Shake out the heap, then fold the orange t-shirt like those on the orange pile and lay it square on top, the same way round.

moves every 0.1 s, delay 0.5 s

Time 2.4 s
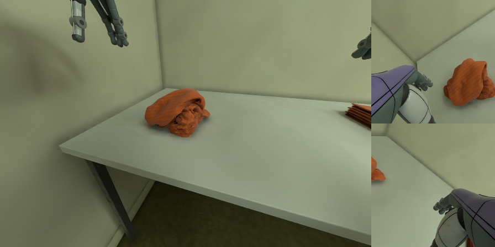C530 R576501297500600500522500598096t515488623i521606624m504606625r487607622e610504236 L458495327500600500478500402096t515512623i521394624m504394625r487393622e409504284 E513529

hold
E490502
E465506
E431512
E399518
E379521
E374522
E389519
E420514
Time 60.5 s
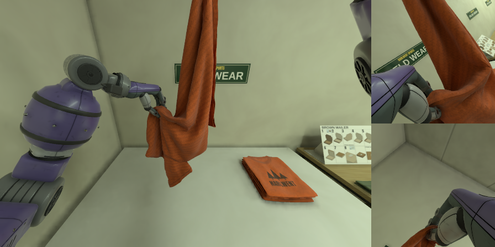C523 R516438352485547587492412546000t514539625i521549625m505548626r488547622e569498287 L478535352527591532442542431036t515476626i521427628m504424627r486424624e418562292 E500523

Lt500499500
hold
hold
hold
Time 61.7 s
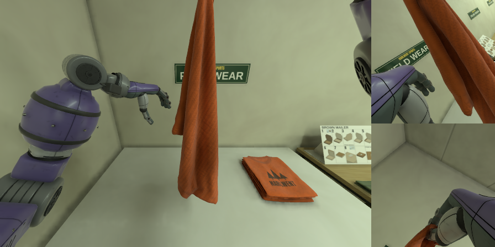C523 R516438352485547587492412546000t514539625i521549625m505548626r488547622e568498287 L477535352529591530445542428073t515497624i521409625m504409625r487409621e417563292 E500523

L479505496488492489500
L480509496489493489500
L480513496490494489500
L481518496491495488500
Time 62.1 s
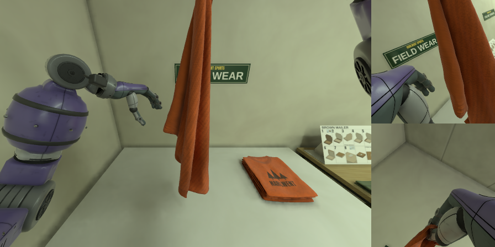C523 R516438352485547587492412546000t514539625i521549625m505548626r488547622e569498287 L468535350539590520458537417073t515497624i521409625m504409625r487409621e413564289 E500523

L481522496491495486500
L482526496491496486500
L482529496491496486500
L483529497492496486500
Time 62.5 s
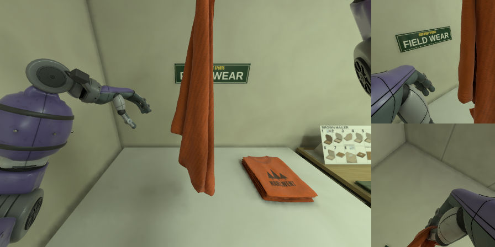C523 R516438352485547587492412546000t514539625i521549625m505548626r488547622e569498287 L460539348552585510473528408073t515497624i521409625m504409625r487409621e410568285 E500523

L482530496492495486500e502528479
L482530496491495485500e503527479
L483530496491496486500
L483531497491496486500
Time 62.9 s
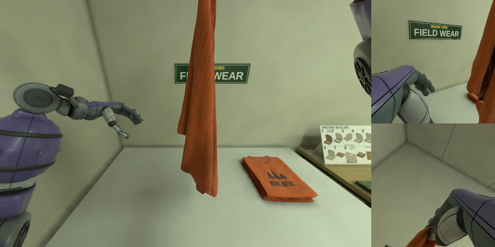C523 R516438352485547587492412546000t514539625i521549625m505548626r488547622e569498287 L453549346568573504484520403073t515497624i521409625m504409625r487409621e407579277 E500523

L484528497492496487500
L487524497493497489500
L490518497495497491500
L495509499
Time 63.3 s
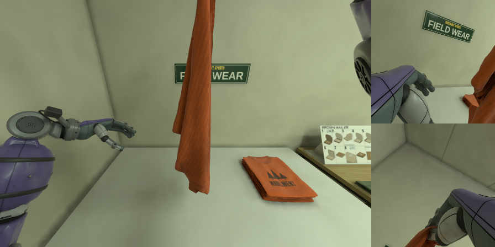C523 R516438352485547587492412546000t514539625i521549625m505548626r488547622e568498287 L446561344582558501494510401073t515497624i521409625m504409625r487409621e407590268 E500523

hold
hold
hold
hold
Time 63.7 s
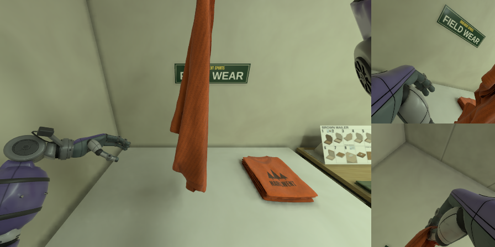C523 R516438352485547587492412546000t514539625i521549625m505548626r488547622e569498286 L441570343590543500500501400073t515497624i521409625m504409625r487409621e409596261 E500523

hold
hold
hold
hold
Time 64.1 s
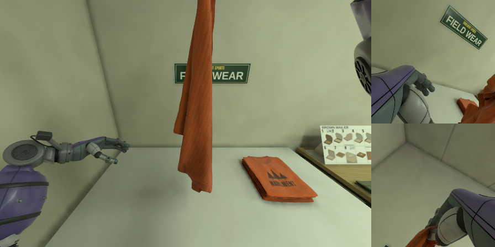C523 R516438352485547587492412546000t514539625i521549625m505548626r488547622e568498286 L440571343591543500500501400073t515497624i521409625m504409625r487409621e409597260 E500523

hold
hold
hold
hold
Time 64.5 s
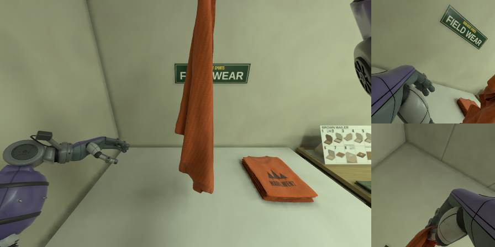C523 R516438352485547587492412546000t514539625i521549625m505548626r488547622e568498286 L440571343590543500500501400073t515497624i521409625m504409625r487409621e409597260 E500523

hold
hold
hold
hold
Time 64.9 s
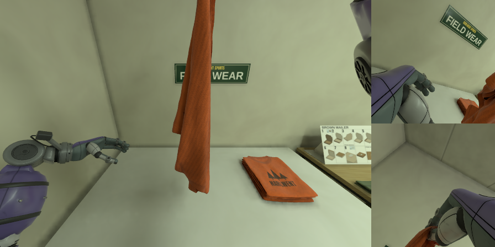C523 R516438352485547587492412546000t514539625i521549625m505548626r488547622e568498286 L440571343590543500500501400073t515497624i521409625m504409625r487409621e409597260 E500523

hold
hold
hold
hold
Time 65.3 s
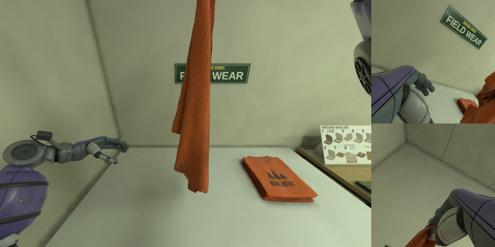C523 R516438352485547587492412546000t514539625i521549625m505548626r488547622e568498286 L440571343590543500500501400073t515497624i521409625m504409625r487409621e409597260 E500523

hold
hold
hold
hold
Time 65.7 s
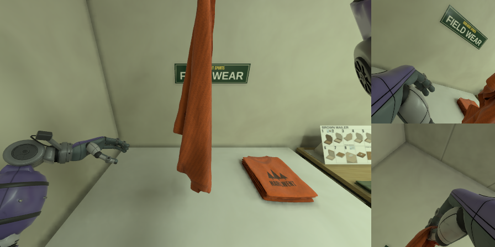C523 R516438352485547587492412546000t514539625i521549625m505548626r488547622e568498286 L440571343590543500500501400073t515497624i521409625m504409625r487409621e409597260 E500523

hold
hold
hold
L510486498499500499500
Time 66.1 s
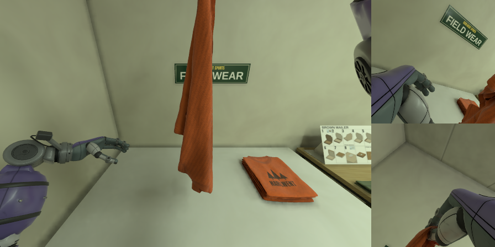C523 R516438352485547587492412546000t514539625i521549625m505548626r488547622e568498286 L440571343590543500500501400073t515497624i521409625m504409625r487409621e409597260 E500523

L519471496499501498500
L524463495500501497500
L524465496
L524465496500500497500
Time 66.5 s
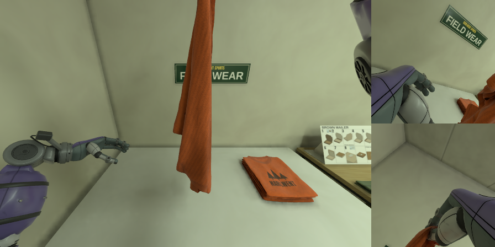C523 R516438352485547587492412546000t514539625i521549625m505548626r488547622e568498286 L440571343590543500500501400073t515497624i521409625m504409625r487409621e409597260 E500523

L522466496
L514478497500500498500e505493512
hold
hold
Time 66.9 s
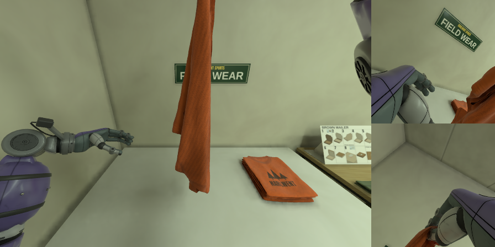C523 R516438352485547587492412546000t514539625i521549625m505548626r488547622e568498286 L449558341592540499499500400073t515497624i521409625m504409625r487409621e409594266 E500523

hold
L500500500
hold
L501500501
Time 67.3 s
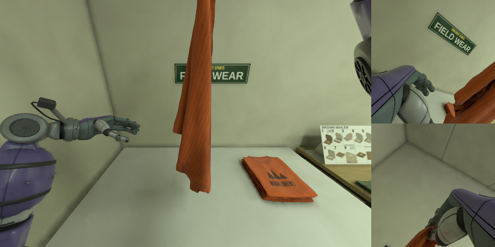C523 R516438352485547587492412546000t514539625i521549625m505548626r488547622e568498287 L455548340593538499499500400073t515497624i521409625m504409625r487409621e411591270 E500523

hold
hold
hold
hold
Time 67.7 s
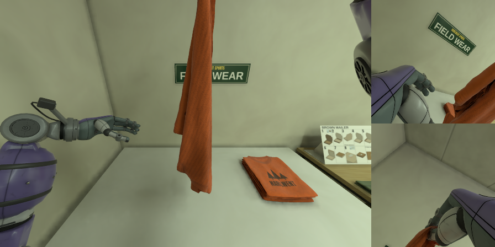C523 R516438352485547587492412546000t514539625i521549625m505548626r488547622e569498287 L455548340593538499499500400073t515497624i521409625m504409625r487409621e411591270 E500523

hold
hold
hold
hold
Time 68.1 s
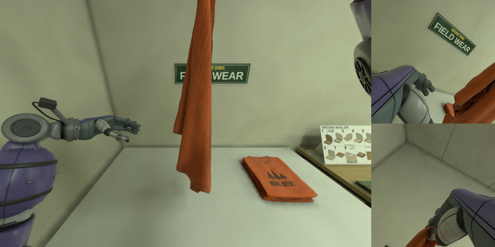C523 R516438352485547587492412546000t514539625i521549625m505548626r488547622e569498287 L456548340593538499499500400073t515497624i521409625m504409625r487409621e411591270 E500523

hold
L505506500500499498500
L510514501500497496500
L516522502501495493500
L521527503501493491500
L523529503501493490500
L524530503501493490500
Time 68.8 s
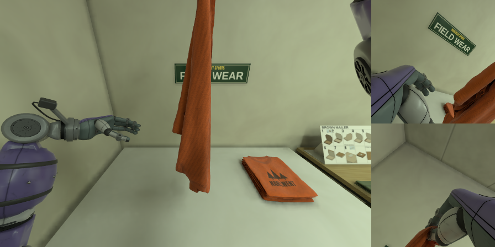C523 R516438352485547587492412546000t514539625i521549625m505548626r488547622e569498286 L456548340593537499499500400073t515497624i521409625m504409625r487409621e412592270 E500523

L524530503501493489500
L523529503501493490500
L519524502501494492500e524517478
L514518502501496494500e510510482
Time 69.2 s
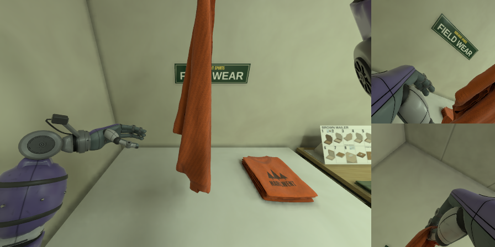C523 R516438352485547587492412546000t514539625i521549625m505548626r488547622e569498287 L462556342596529506506500400073t515497624i521409625m504409625r487409621e418600265 E500523

L507509501500497497500e501504490
hold
L500500500500500500500
hold
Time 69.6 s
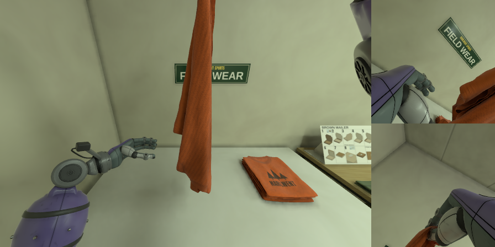C523 R516438352485547587492412546000t514539625i521549625m505548626r488547622e568498287 L473569343598513517517500401073t515497624i521409625m504409625r487409621e433613252 E500523

hold
hold
hold
hold
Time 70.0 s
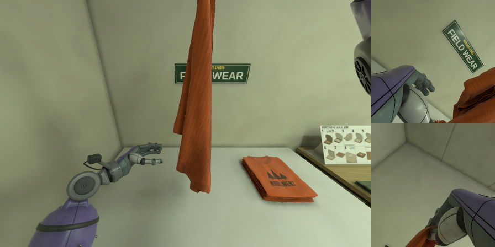C523 R516438352485547587492412546000t514539625i521549625m505548626r488547622e569498286 L475572344597509521521500402073t515497624i521409625m504409625r487409621e433614249 E500523

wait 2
L501500501500500499500t500497500i500503500m500503500r500503500
L503499503t500491500i500508500m500508500r500509500
L506497504500501498500t500488500i500512500m500512500r500513500
L507496506501501497500t500488500i500512500m500512500r500512500
L508496506501501496500t500489500i500512500m500512500r500512500e503499505
L508496506t500490500i500512500m500512500r500512500e499498505
L507496506500500497500t500491500i500505500m500505500r500505500e497497505
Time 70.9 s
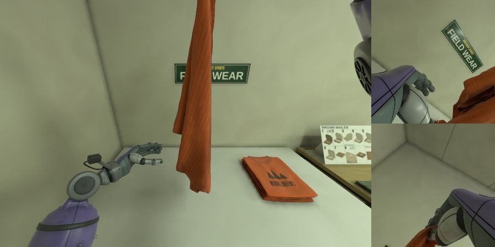C523 R516438352485547587492412546000t514539625i521549625m505548626r488547622e569498286 L476572344598508520520500402070t515496624i521411625m504411625r487410621e434614250 E500523

L507497506501501496500t500497500i500505500m500505500r500505500e498497505
L507497506501501496500t500497500r500502500
L508496507501501497500t500497499i500503499
L508496506500500497500t501485497i500509498m500504499e503498506
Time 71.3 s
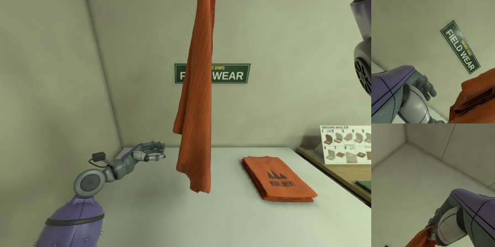C523 R516438352485547587492412546000t514539625i521549625m505548626r488547622e568498286 L479570346598504519519500402041t515482624i521426625m504426625r487426621e434613252 E500523

L507496506500500497500t500499500i500501500m500501500e499498505
L505497505501500498500t501492498i500505499m500503499e496497504
L504498504501501498500t499506501i500496501m500499500e495497503
Le496498502
